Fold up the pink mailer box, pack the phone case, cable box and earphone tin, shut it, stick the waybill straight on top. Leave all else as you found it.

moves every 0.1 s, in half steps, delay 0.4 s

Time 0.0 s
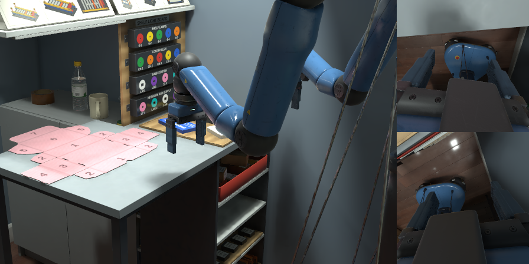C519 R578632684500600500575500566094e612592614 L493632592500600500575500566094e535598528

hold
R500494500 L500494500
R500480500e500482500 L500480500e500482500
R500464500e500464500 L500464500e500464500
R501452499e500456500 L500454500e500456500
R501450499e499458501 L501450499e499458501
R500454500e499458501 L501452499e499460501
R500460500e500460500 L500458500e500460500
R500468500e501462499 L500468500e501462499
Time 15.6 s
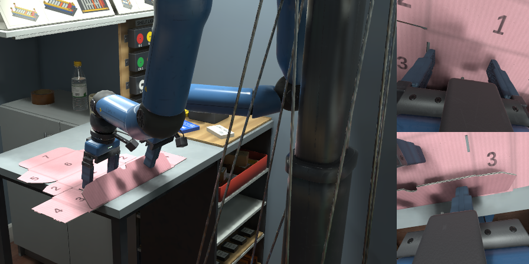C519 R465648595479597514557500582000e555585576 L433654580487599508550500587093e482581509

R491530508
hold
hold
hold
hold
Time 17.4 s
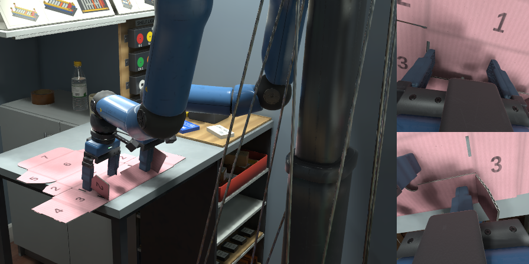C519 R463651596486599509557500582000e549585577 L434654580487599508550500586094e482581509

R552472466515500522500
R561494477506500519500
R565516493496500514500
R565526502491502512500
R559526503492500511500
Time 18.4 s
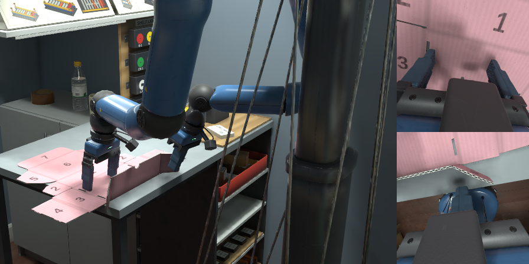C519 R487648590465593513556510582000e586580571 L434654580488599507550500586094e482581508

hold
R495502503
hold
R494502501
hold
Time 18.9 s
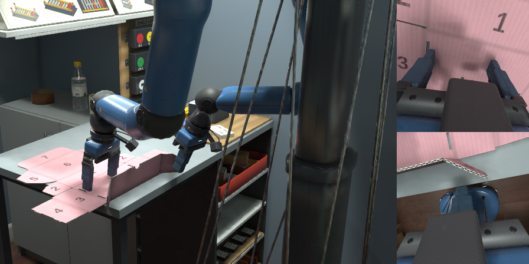C519 R488648590464593513557511582000e586580571 L434654580488599507550500586094e482581508

hold
R498502501
R499504523496498497500
R499506560491496496500
R490504579490494494500
R472504573492496493500
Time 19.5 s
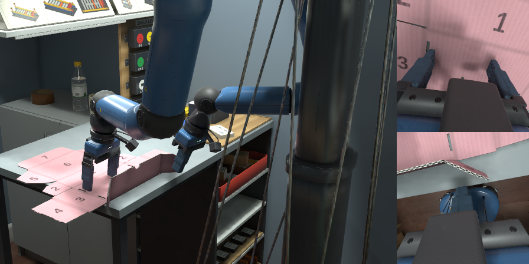C519 R487648590464593513557511582000e585580571 L434654580488599507550500586094e482581509

R454502556495498491500
R441500538494498490500
R432500518493498488500
R426500496493500488500
R429500476494498490500
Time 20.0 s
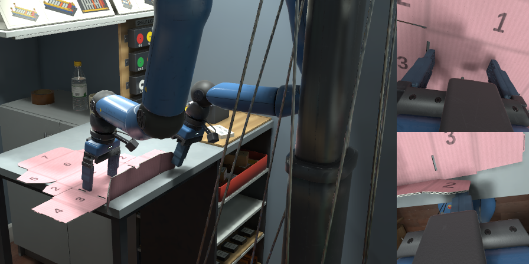C519 R484649606468595505554514583000e570584567 L434654580488599507550500586094e482581508

R444502465494498490500
R459502456491498489500
R474500446491498489500
R489500444491498489500
R504500445491498489500
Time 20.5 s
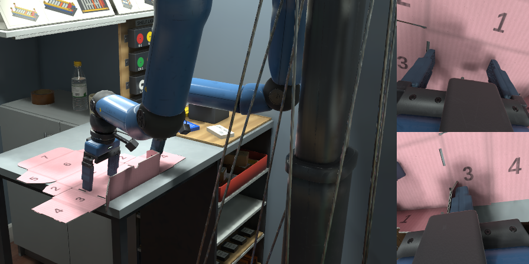C519 R465649605479598498554513583000e551585577 L434654580488599507550500586094e482581508

R509502458494498490500
R506502478497500495500
R497488499499502503500
R489462513505502509500
R489442518509502511500
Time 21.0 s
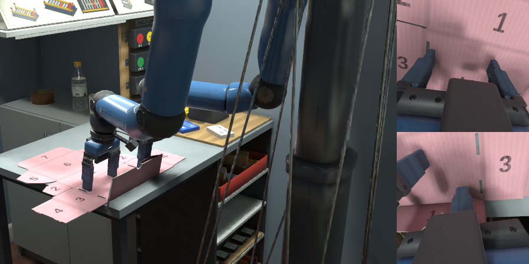C519 R463649591490599491554513583000e546585578 L434654580488599507550500586094e482581509

R498434513510502513500
R501446506507502512500
R499474503504500507500
hold
R497502502
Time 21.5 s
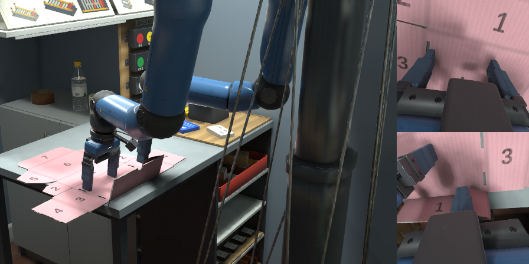C519 R462639593483598495555513583000e550585577 L434654580488599507550500586094e482581509

hold
hold
hold
hold
R534504479514502501500
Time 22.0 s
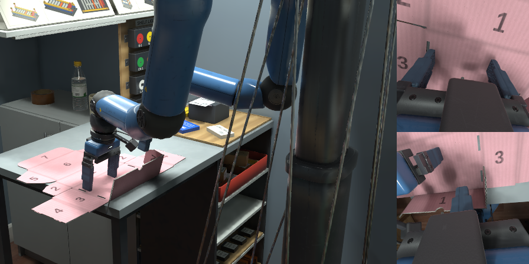C519 R463634593478598498554514583000e552586576 L434654580488599507550500586094e482581508

R569510459526502501500
R568532462524502502500
R542550476514502501500
R510540494505500497500
R490526506498500492500
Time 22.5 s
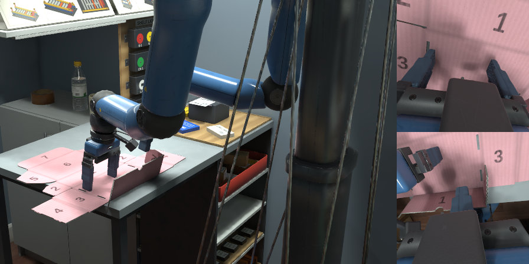C519 R468635590478597505555508583000e562585575 L434654580488599507550500586094e482581508

R475524516494500490500
R473520517491498489500 L501518493500500496461
R488488507494498494500 L491496484510500490500
R498456497499500498500 L476472474521500484500
R468450504500500500500 L456468472530502483500
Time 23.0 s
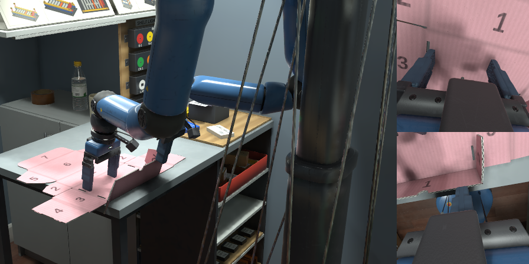C519 R474639586479597515556500583000e566585575 L434654580486599508550500586094e482581509

R433474515498500497500 L447476470531502485500
R416504522 L438486471528502484500
R419524523498500497540 L433494476526502485500
R442540515496500497540 L431496479528502484500
R465548504496500497540 L434496477528502484500
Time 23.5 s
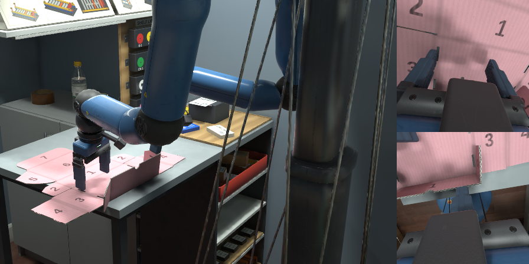C519 R466631589481597512555500583000e555586576 L425648574499596527550477583067e481583501

R479552496499500498540 L438496475526502485500
R484550493499500498540 L446502478526502485500
R485546494499500498540 L467524486525502488500
R485544497499500498540 L486548496524502489500
R487538498500500500540 L496546500516500491500
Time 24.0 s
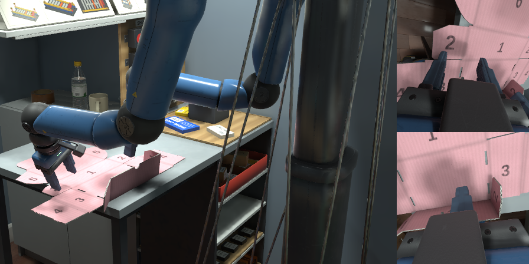C519 R451642592485598510556500583010e540584577 L407647567514585551546449573055e468580500

R496530500500500500527 L498522501
R500524500
R502522499 L504500500500500500500
R503526501 L510500510
L517500530
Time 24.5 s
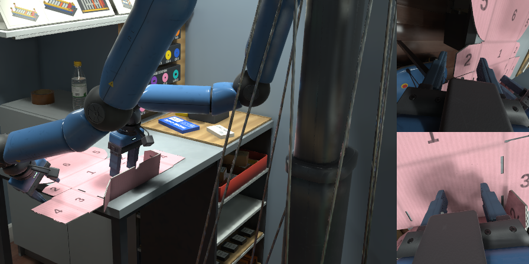C519 R448653591486599510556499583081e535583578 L402655566522573565541433562055e455574502

L517488534
L505462520
L503446514
L509444525
L515462531492502502495
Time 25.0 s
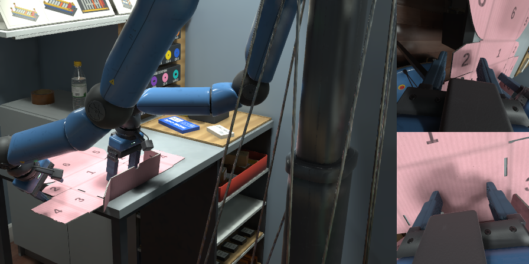C519 R448654591485598510555500583080e534583578 L406654569522573565541433561055e458575503

L515492531477504508500
L513512527470506512485
L508518523468504513500
L504518516466504512490
L500516509464504513500
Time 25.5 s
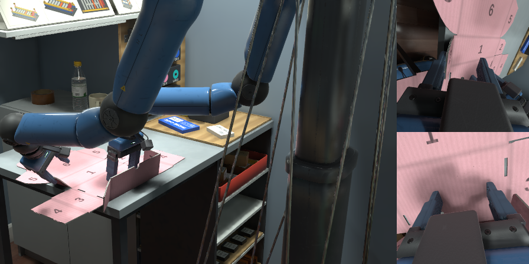C519 R448654591485598510556500583080e534583578 L409642575520577561543437565055e464578503

L497514504466504512490
L496512500466502512500
L494510497466502510493
L492514493472500507500
L491520492475500505500
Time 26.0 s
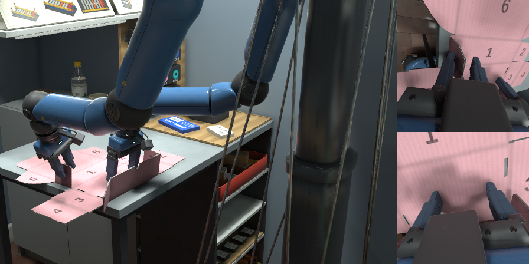C519 R448654591485598510556500583080e534583578 L411646579511594532553467578023e465576511

L489524488474500503500
L488526491480500502500
L490514499491500500500
hold
hold
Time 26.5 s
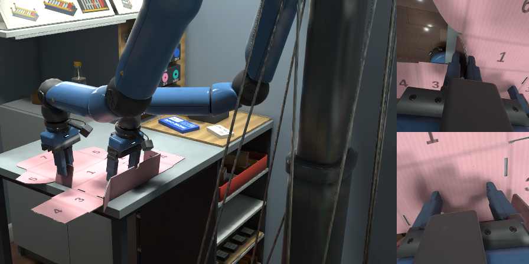C519 R448654591485598510556500583080e534583578 L411647577503600502555497583013e462571520

hold
hold
L495504503
L493506504
hold
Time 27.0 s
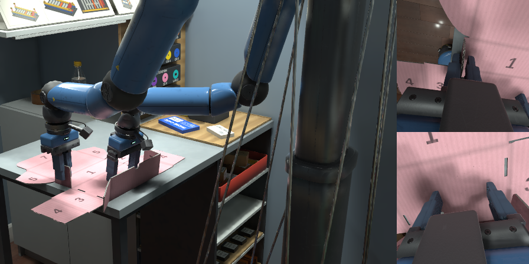C519 R448654591485598510556500583080e534583578 L410649576502600498555500584013e461570522

L495504503
hold
hold
L496502500
L495500498499500498496
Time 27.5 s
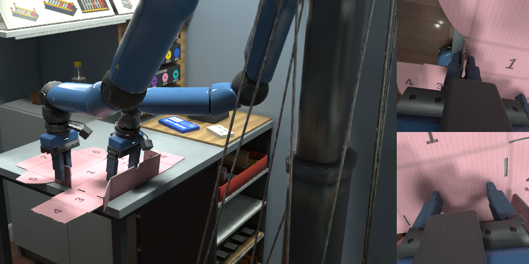C519 R448654591485598510556500583080e534583578 L409649577502600498555500583013e461570522

L495500498
hold
hold
L497504502500500500497
hold
L498502501
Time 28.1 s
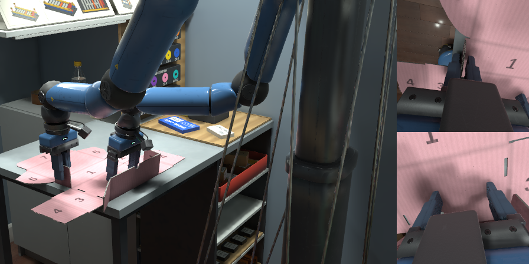C519 R448654591485598510556500583080e534583578 L409649576503600498555500583009e460570522

L508494493508500509500
L520486486514500520500
L532484480516500523500
L536490478516502523500
R501526502 L536498478516502523500
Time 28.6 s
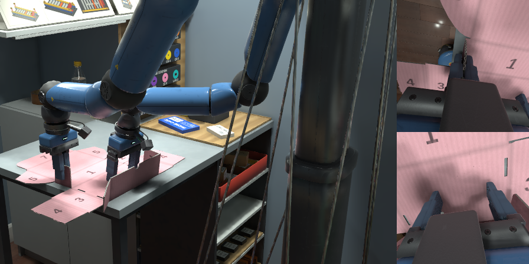C519 R448654591486599510556500583080e534583578 L409648576499600501555500584007e463572519

L536506478515500522500
R500528504 L535514480513500518500
R498528505 L531524482510502517500
R497528506 L530536483509502516500
L527548483507502512500
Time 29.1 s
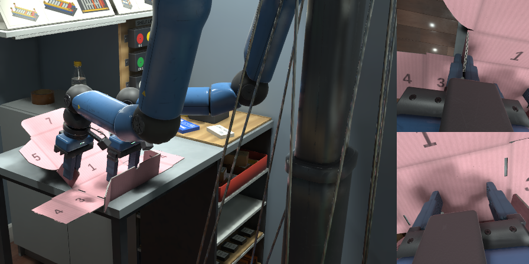C519 R448654590486599509555500584080e534583578 L418646570473595518554500584007e483583500

L516550488
L503542498499502498500
L496532505
hold
L491524505
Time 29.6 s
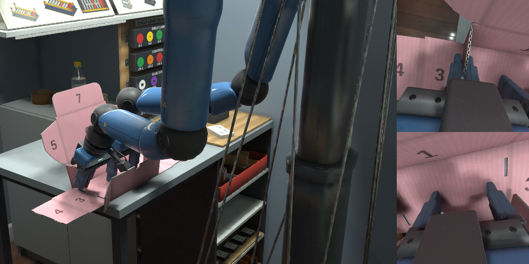C519 R448654590485598510555500584080e533583578 L425651566461588526555500584007e493585489

hold
R497522506500502500460 L490524506498502497500
R496482509500502500460 L492522507502502503500
R496438514497502499460 L492522507506502510500
R499410523495500503500 L491522505508502509500
R511414533491500508460
R524446551483500514460
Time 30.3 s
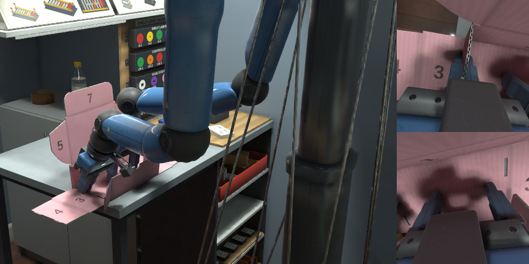C519 R448653590485598510555500584081e534583578 L425652565460588526555500584006e494586487

R531478567475500521460 L495522503
R533494575472500523471
R533498578472500523500
R530500577473500525500 L495522503501500502500
R524502576472500523500
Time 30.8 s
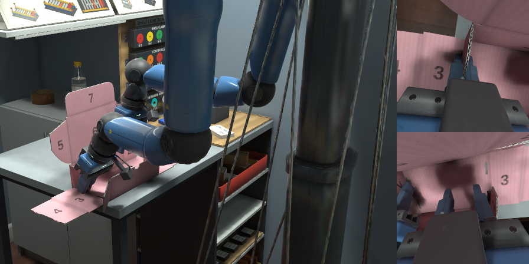C519 R452635600477597499555514583022e543585580 L425652566457586529556500583006e495586486

R505512578471500521500
R481524580471502521500
R465532577471502518500
R459536569472500516500
R446540530481500511500
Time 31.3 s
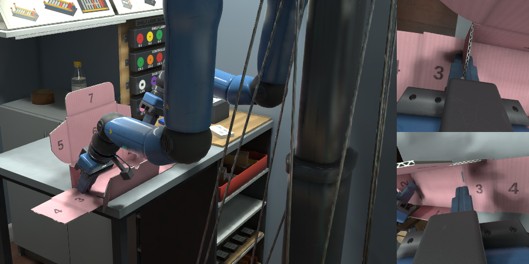C519 R460634622453584471546551573000e545585585 L425652566457585529555500583006e495586486

R433546483491500505500
R453536458497500502500
R492518457 L496522500
R523508464502502499500
R536504475503502498500
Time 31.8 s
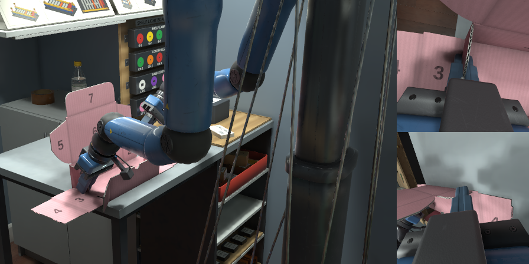C519 R447644633443569455538571560000e530578603 L425652566457585529555500583006e495586486

R539506471513504495500
R534506458526508492500
R520504445530508492500
R505504435531506489500
R492504440530504488500
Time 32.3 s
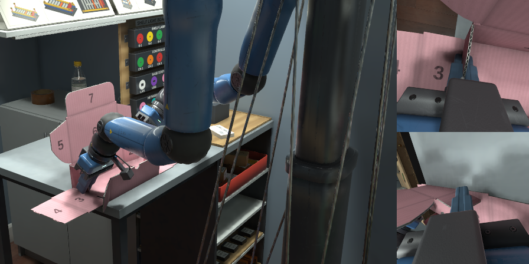C519 R452646625442570458539569561000e539583592 L425652566457585529556500583006e495586486

R482504453530504488500
R469502462530502488500
R461502467527500487500
R451500477523500484500
R447502488522500485500
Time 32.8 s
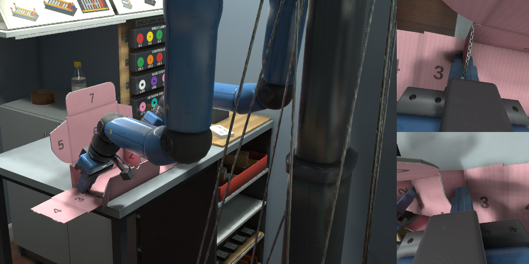C519 R455646610447584484549545575000e552586577 L425652566457585529556500583006e495586486

R459502496515500489500
R481500499506500494500
R505472504
R520436507
R534436524491498500500
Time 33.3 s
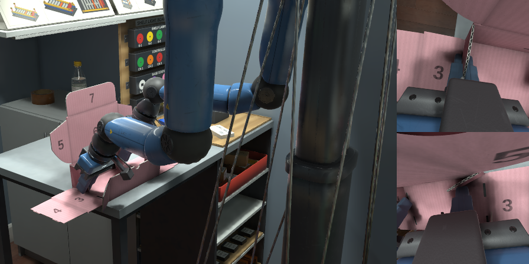C519 R444646603459591506553519582000e544585579 L425652566457585529556500583006e495586486

R548462544479496500500
R555490561470494501500
R556508567466492501500
R555514570465492499500 L496522500503500498500
R555514570465494499500 L495520498507500496500
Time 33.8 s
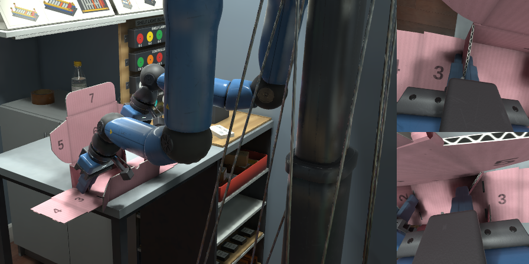C519 R450634606459591502553521582000e548585578 L425652566457585530556500583006e495586486

R552518572467494503500 L495520498510500494500
R548524574471496505500 L495518498512500493500
R540534574473498509500 L496516500512498493500
R532542574475498512500 L496516500512498493500
R524554562478498510500 L496516500509500495500
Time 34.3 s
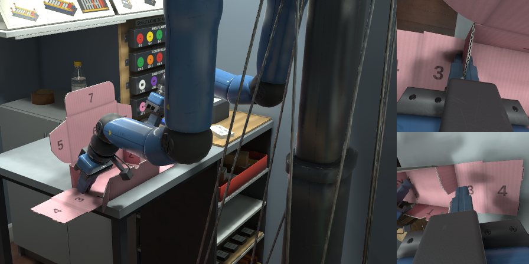C519 R466636624459586471547548574000e545584586 L425652566458585532556495583006e496586485

R517564546484500509500
R501554513491500505500
R476528470
R467494450 L496516500499500503500
R476460461 L496518500492500507500
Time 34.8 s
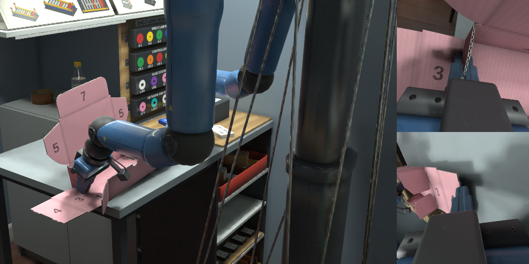C519 R476649644451571449538570560000e538579607 L424652566463584540555485582006e497586484

R481440474 L497520502485500511500
R477436472 L497522502484500512500
R477448472499504503530 L497522502487500510500
R482468480504508507500
R483484482504508507540
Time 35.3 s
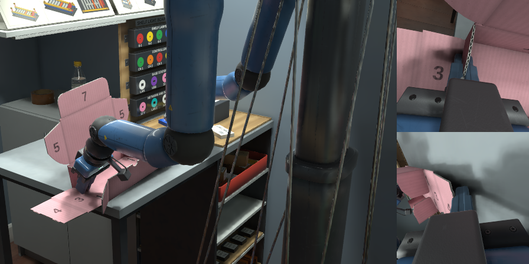C519 R472646636451570449538570560000e540581600 L424652566460585535555491583006e496586485

R480490477500504504540
R475496468498502501540
R469504462499500498540
R463510450500500500532
R456512438
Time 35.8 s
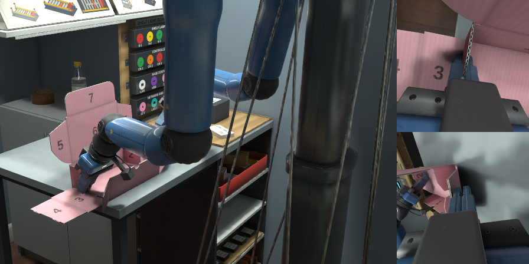C519 R467635629445569453538570560019e543584591 L425652566456585529555500584006e495586486

R453516433
R452522431
R458522441507502496500
R471518461519504494500
R482516480530506492500
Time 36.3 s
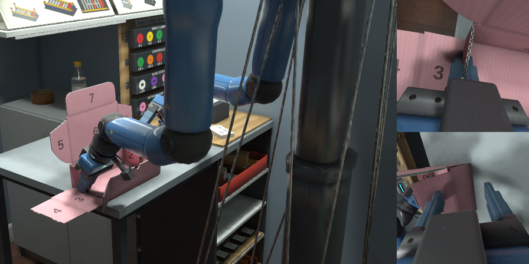C519 R458636615445569453538571560072e545585585 L425652566456585529555500584006e495586486

R489516492535508492497
R493520495535508492492 L496522500
R494526497532508491500
R494530501533506493483
R497530506536504494500
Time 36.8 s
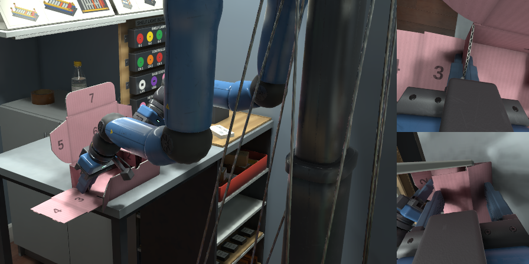C519 R451640604447579468544558569073e549585579 L425652566456585529555500584006e495585486

R497528506534504495490
R497528506532504496490
R500524509533504497475
R501516511532504500500
R498512505523502503500
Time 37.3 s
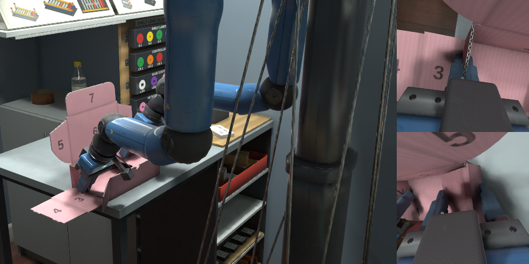C519 R452645605451587501551528581054e554586576 L425652566456585529555500584006e495585486

hold
hold
hold
R500506516510504497490
R505506529521506497490
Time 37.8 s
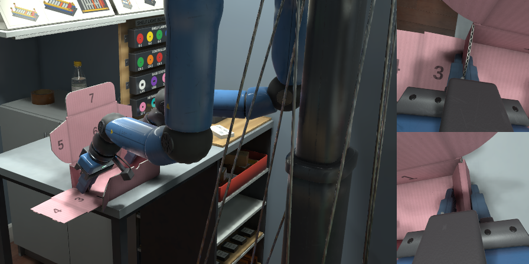C519 R453648607452583527554504584030e558585575 L425652566456585529555500584006e495586486

R503504526517504497481
hold
R497502504500500500500 L497502502
R498504501
L497502502500500500500
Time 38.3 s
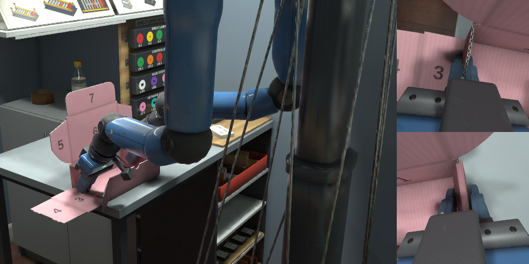C519 R454648610453581536556496583024e558585575 L425652566456585530555499584006e495586486

hold
R502502499501500497506
L501504497
R504502502502502496500 L502510496
R506502503503502494500 L504520491498500501514
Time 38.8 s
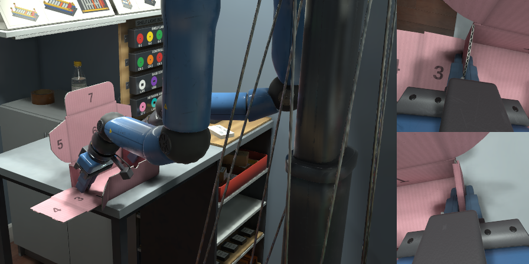C519 R454648611452581535556497583014e559585575 L424652567456585529555500583006e495586486

R507508505 L506524490
R506516506504500495500 L505524488
R506524506
R507532508
R508538509
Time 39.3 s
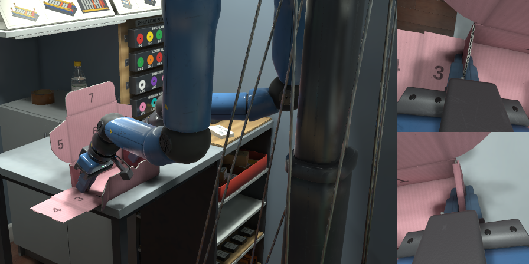C519 R454648610453581536556496583014e558585575 L424652567456584530555499583007e495585486

R508544509
R509544511
R509548511
R510548513
L500526488
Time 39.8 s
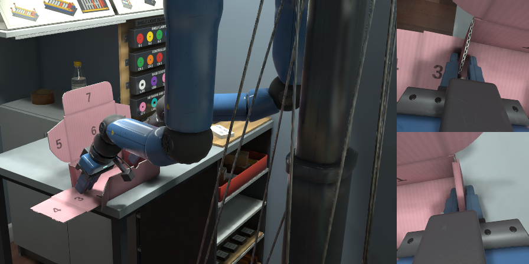C519 R454650611453580536556496583015e558585575 L425652567455583532556499583020e496585486

R510544513505500497500
hold
hold
R506528510506500499510
R504512507506500499508
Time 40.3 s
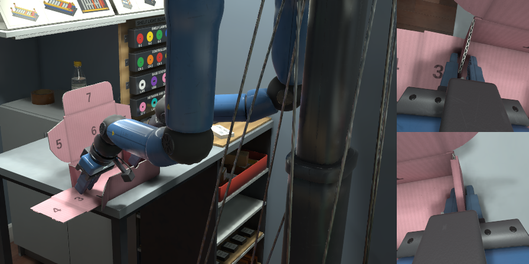C519 R454651610454582535556496583014e557585575 L425652567454583532556499583020e496585485

R503496505
R499484503505500502487
R500484504
R504488511
hold
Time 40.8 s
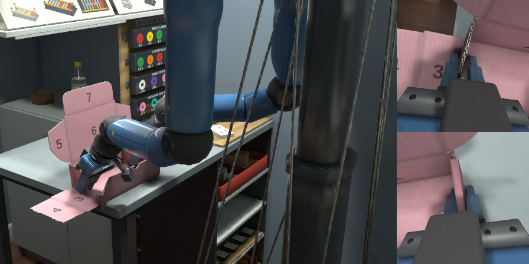C519 R455651610456582536556495582024e557586575 L425652567455583531556499583020e496586485

R503498514504500500500
hold
R505498513
hold
R504500511
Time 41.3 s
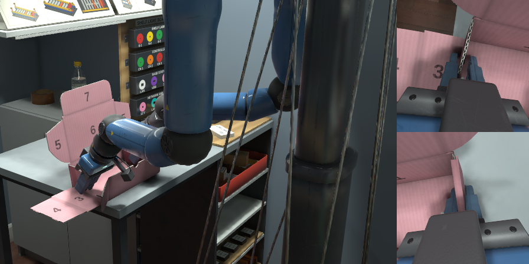C519 R455648610455582536556495583014e558585575 L425652567455584532556498583020e496586485

R505506513
R506514515
R506518515
R505520513
R506524515
